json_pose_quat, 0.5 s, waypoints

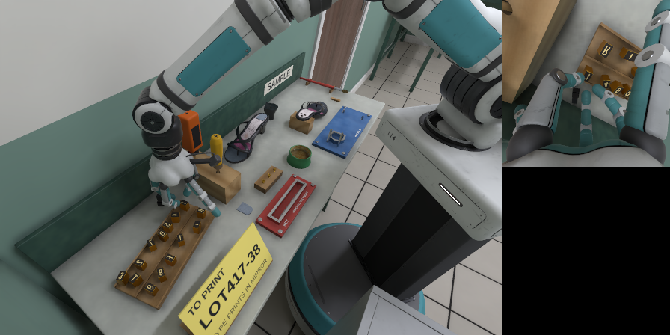R 683 -97 865, -1 0 -100, 88 47 0, 21, tips 0 -19 147, 111 -36 131, 11 15 147, -11 15 147, -113 -37 129. Base. Camera 619 338 1379, -19 -68 -71, -97 23 4
{"arm": {"position": [0.683, -0.097, 0.865], "rotation": [0.003, -0.517, -0.856, 0.000], "gripper": 0.021, "thumb": [0.000, -0.019, 0.147], "index": [0.111, -0.036, 0.131], "middle": [0.011, 0.015, 0.147], "ring": [-0.011, 0.015, 0.147], "little": [-0.113, -0.037, 0.129]}, "base": [0.000, 0.000, 0.000]}

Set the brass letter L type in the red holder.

{"arm": {"position": [0.677, -0.101, 0.862], "rotation": [0.003, -0.517, -0.856, 0.001], "gripper": 0.022, "index": [0.112, -0.037, 0.130]}}
